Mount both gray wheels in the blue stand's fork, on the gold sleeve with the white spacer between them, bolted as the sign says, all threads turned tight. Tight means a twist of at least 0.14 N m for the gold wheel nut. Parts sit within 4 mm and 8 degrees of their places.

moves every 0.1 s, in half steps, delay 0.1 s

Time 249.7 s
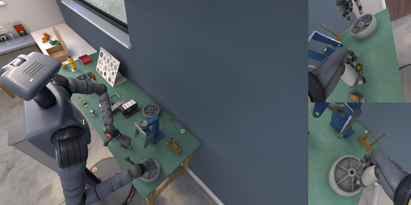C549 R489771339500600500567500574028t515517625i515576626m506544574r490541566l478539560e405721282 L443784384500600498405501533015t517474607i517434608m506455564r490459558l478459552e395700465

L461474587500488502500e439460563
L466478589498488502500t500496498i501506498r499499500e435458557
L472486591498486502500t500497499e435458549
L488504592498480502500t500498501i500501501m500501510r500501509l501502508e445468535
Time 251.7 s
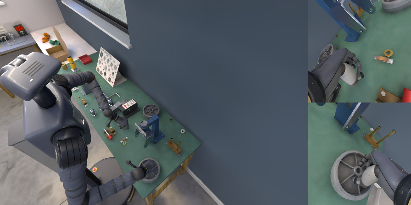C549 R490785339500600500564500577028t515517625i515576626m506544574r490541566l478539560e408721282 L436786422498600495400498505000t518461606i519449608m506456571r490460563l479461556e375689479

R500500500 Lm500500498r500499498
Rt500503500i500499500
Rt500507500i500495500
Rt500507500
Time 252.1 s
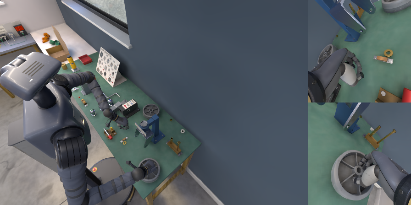C549 R490785339500600500564500577024t515520625i515575626m506544574r490541566l478539560e408721282 L436786422498600495400498505000t518461606i519449608m507456568r490459561l478460555e375689479

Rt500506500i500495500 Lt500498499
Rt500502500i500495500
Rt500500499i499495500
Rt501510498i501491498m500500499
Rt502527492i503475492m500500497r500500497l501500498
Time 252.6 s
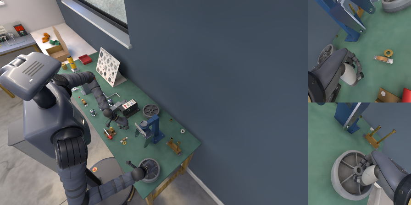C549 R490785339500600500564500577018t515524624i515570626m506544574r490541566l478539560e408721282 L436786422498600495400498505000t517461606i519449608m507456568r490459561l478460555e375689479

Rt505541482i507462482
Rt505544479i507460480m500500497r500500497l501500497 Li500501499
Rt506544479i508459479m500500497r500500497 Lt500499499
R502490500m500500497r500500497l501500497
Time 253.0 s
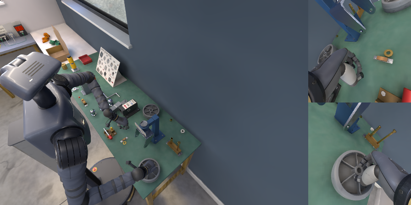C549 R490785339500600500564500577015t515527624i515569625m506544570r490540563l479539557e408721282 L436786422498600495400498505000t517461606i519449608m507456568r490459561l478460555e375689479

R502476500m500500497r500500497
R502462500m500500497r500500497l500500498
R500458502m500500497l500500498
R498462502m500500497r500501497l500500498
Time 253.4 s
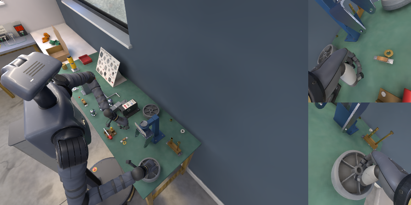C549 R490779339500600500564501577015t515527624i515569625m506544566r490540559l479539554e408721281 L436786422498600495400498505000t517461606i519449607m507456568r490459561l478460555e375689480

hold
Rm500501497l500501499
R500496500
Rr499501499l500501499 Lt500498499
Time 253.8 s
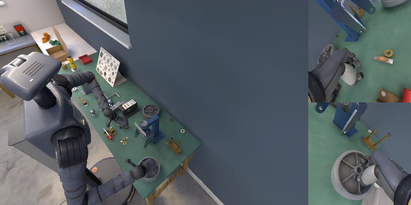C549 R490777339500600500564501577015t515527624i515569625m506545563r490541557l479540552e408721280 L436786422498600495400498505000t517461606i519449607m507456568r490459561l478460555e375689480

Lt501499501i500499502
Lt501509511i497487513m500500501
Rr500501499l500501499 Lt497527518i495466519m500500502r500500502l500501501
Lt499540516i496452512m500499503l500500502
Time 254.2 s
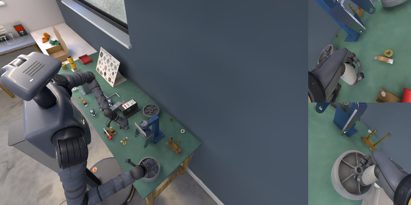C549 R490777339500600500564500577015t515527624i515569625m506545563r490542556l478541551e408721280 L436786422498600495400498505011t518471617i516434622m507456569r490459561l478460555e375689480

Lt498538507i499464503m500500505r499499503l500500503
Lt501523500r500500502l500500502
Lt499511498i501492498r500500502l500500502
Lt499506499
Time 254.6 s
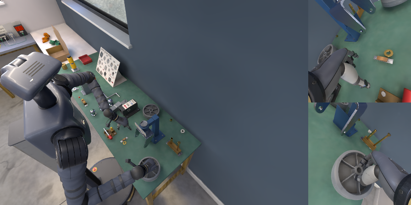C549 R490777339500600500564500577015t515527624i515569625m506545563r490543556l478541551e408721280 L436786422498600495400498505067t516508624i515397625m507456574r490459564l478460558e375689479

Lt499504499r500501501l501500501
Lr500501501l501501501
R496494502 L500498502t500497501i500508502r500501501
R476494512500494500500e486500504 L518492518t500488501i500518502
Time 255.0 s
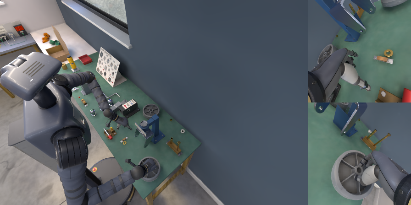C549 R490777339500600500564500577015t515527624i515569625m506545563r490543556l478541551e408721280 L436785422498600495400498505071t515512623i515396624m507456574r490460565l479461559e375689480

R452494527500486498500e474496502 L539486535t500485501
R431494541500482498500e466492501 L557482551502502500500t500488500i500511500
R419494549500478498500 L567480561t500490500i500510500
R413494554500476500500e480486482 L571476565502502498500t500487500i500511500
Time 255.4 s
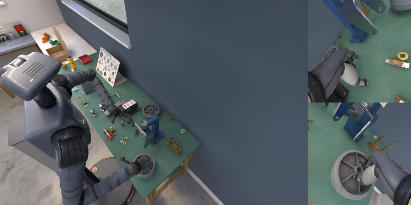C549 R476777347501600499553500585015t515527624i515569625m506545563r490543556l478541551e401719281 L448782433498600496400498506045t515495624i515415626m507456574r490460566l479461560e381683482

R413494552500476500500e486486480 L571476565t500497500i499500500
R413494550502476500500e476490494 L573476565502502500500t500493500i500504500m500500499r500500499l500500499
R413496552502476500500e472492502 L575474565t500497500m499500500r500500501l500500501
R417502549500478500500e492494494 L573476565502500498500l500500501
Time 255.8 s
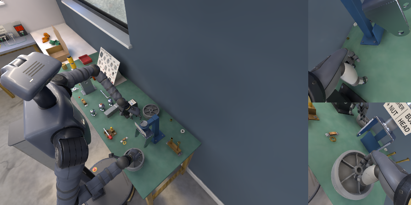C549 R457777359501600500536500593015t515527624i515569625m506545563r490543556l478541551e396717279 L464777447498600497400499508033t515487625i515422626m506456574r490460565l479461559e392673483

R425508545500480498500t505542480e500496492 L571478565504502498500t500496500m500500501r500500501l500500501
R448524529500486500500 L571476563i500505499m501500500r500500499l500500499
R476536512 L573474563t500499500i500501500r500500499l500500499
R494526502502498500500 L573480563502500500500t500499500
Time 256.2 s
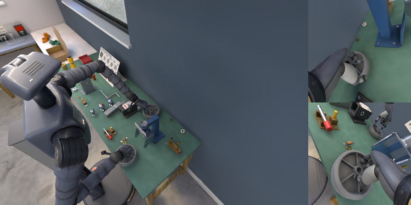C549 R445783366502600499526500597015t515527624i515569625m506545563r490543556l478541551e396717279 L480772462499600498400499509028t515483625i515426625m507456574r490460566l479461559e406664479

R500506500 L571486561504502498500r500500501
L551510543
L524534522m499500500
L506532508
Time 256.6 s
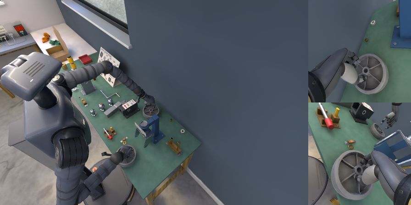C549 R445785366502600500526499597015t515527624i515569625m506545563r490543556l478541551e396717279 L492774471500600500400500510028t515483625i515424626m506456574r490460566l478461559e419664470

hold
hold
hold
hold
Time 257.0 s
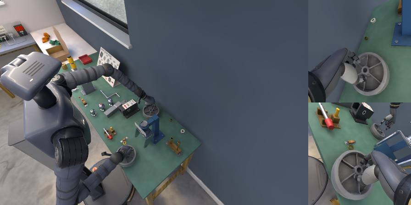C549 R445785366502600500526499597015t515527624i515569625m506545563r490543556l478541551e396717279 L492775471500600500400500509028t515483625i515424626m506456574r490460566l478461559e419665469

hold
R498500500t502525492i504475492
Rt500502500i500497500
Rt500499500i500501500
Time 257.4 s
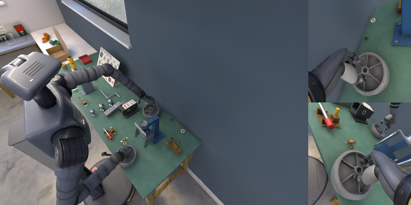C549 R445785366502600500526499597017t515526625i515570626m506545563r490543556l478541551e396717279 L492775471500600500400500509028t515483625i515424626m506456574r490460566l478461559e419665469

Rt500498500i500502500 L500500500
Rt500497499i500503499
Rt500492499i500506499m500499502r500499502l500499501
Rt500492500i500507500m500499506r500499504l500499503
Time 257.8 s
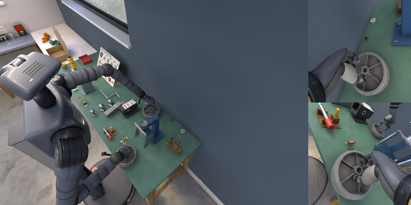C549 R445785366502600500526499597023t515521624i515574625m506545563r490542556l478541551e396717279 L492775471500600500400500509028t515483625i515424626m506456574r490460566l478461559e419665469

Rt500495500i500504500l501498506
R500492500i500500501m500500506r500499506
R500472500i500498500m500500506l500500502
R500458500t500501500r500500503l500500502
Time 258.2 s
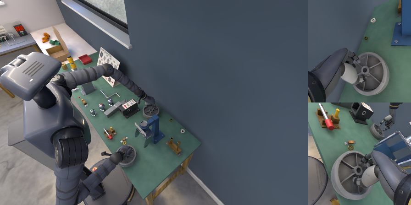C549 R445782366502600500526499597029t515516624i515577626m506544571r490541563l478539556e396717278 L492775471500600500400500509028t515483625i515424626m506456574r490460566l478461559e419665469

R500456498m500500503r500500502
R500464498r500500502l501499503
R500482500l500500502
Rr500499501l500500502
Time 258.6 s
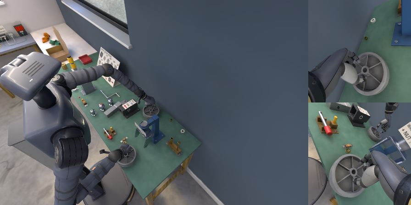C549 R445775366502600500526499597028t515517624i515576625m506544574r490541565l479539559e395716277 L492775471500600500400500509028t515483625i515424626m506456574r490460566l478461559e419665469

hold
Rr500500501
Rt500499501i500501501m500500501
Rt500494502i501508502m500501508
Rt500484501i504517501m499509530
Rt500476499i505523499m499537547
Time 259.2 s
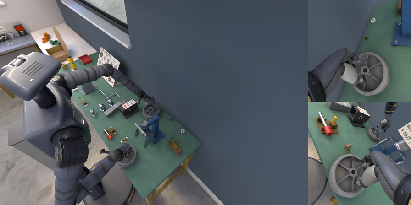C549 R445775366502600500526499597035t514513626i515582627m506544579r490540566l478539560e395716278 L492775471500600500400500509028t515483625i515424626m506456574r490460566l478461559e419665469

Rt501478497i506520497m500553540
Rt501486497i505512497m501550519
Rm501530503
hold
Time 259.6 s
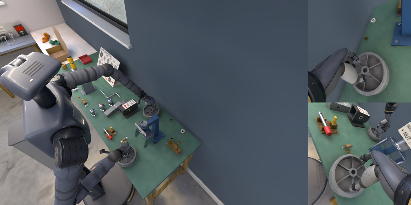C549 R445775366502600500526499597096t515489623i522602626m506598626r490540566l478539560e395716278 L492775471500600500400500509028t515483625i515424626m506456574r490460566l478461559e419665469

Rm500505500
Rm500502500
R504498498t500508502i501499500m500496500
R524492490500504500500t500518502i501491500m500488500
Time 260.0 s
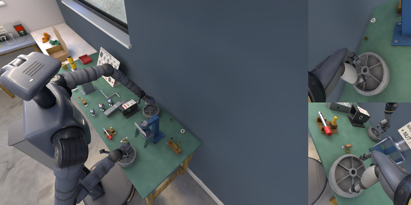C549 R445775366502600500526499597096t515490623i523600626m506605625r490540566l478539560e395716277 L492775471500600500400500509028t515483625i515424626m506456574r490460566l478461559e419665469

R550486481500510500500m500488500e516506500
R572482473500516502500t499511500i500494499m500488500e526508502
R587476468500518502500t499510500i500493499m500488500e538510499
R596474472500518500500t500511500i500490500m500488500
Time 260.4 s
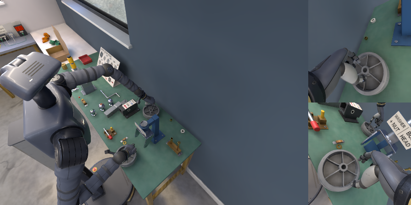C549 R460771360501600500536499593067t515508625i524590626m506589625r490540566l478539560e401718277 L492775472500600500400500509028t515483625i515424626m506456574r490460566l478461559e419665469

R598474478500520500500t500511500i500490500m500488500
R600472488500520500500t500509500i500489500m500488500
R600472498500520500500t500508500i500489500m500490500
R600474512500520500500t500502500i500495500m500495500
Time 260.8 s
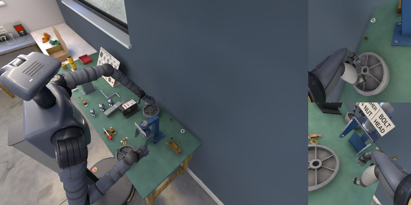C549 R482764357501600500550499587040t515520625i524576626m506574625r490540566l478539560e414722281 L492775471500600500400500509028t515483625i515424626m506456574r490460566l478461559e419665469

R598476526500520500500i500498500m500499500e567524563
R593476538498518500500t501507498i500495499m500496499r500500499l501500499e567522573
R589476548498518500500t500502500i500497500m500499500r500500499l501500500
R585478557500516500500t500507499i500496499m500496499l500500499e579504563
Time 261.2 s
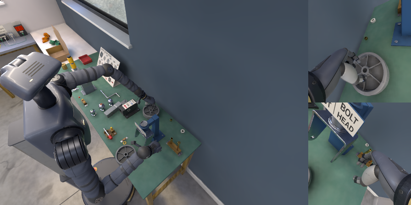C549 R503759365500600500562500579031t515525624i524571625m506570625r490540566l479539560e430726296 L492775471500600500400500509028t515483625i515424626m506456574r490460566l478461559e419665469

R579480563500514500500t500498500i500501500m500501500r500500501e585492553
R577480563500514500500t500498500i500501500e579488559
R577480567502514500500i500501500e581480555
R575484569500514500500l501500501e585472547
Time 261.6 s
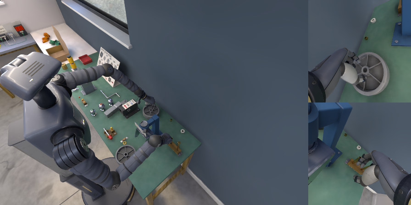C549 R521755380499600500570501572033t515523624i524571625m506571625r490540566l478539559e449724309 L492775471500600500400500509028t515483625i515424626m506456574r490460566l478461559e419665469

R573488563500514498500e577468547
R553514543500510498500e545478537
R526538524502506500500e520488518
R508534510e506496502
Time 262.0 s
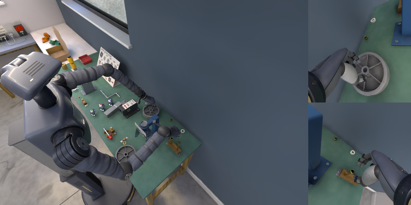C549 R533758390499600499575501566033t515523624i524571625m506571625r490540567l479539560e460718317 L492775472500600500400500509028t515483625i515424626m506456574r490460566l478461559e419665469

Rr500500499
R498502498500500498500
hold
R500500500
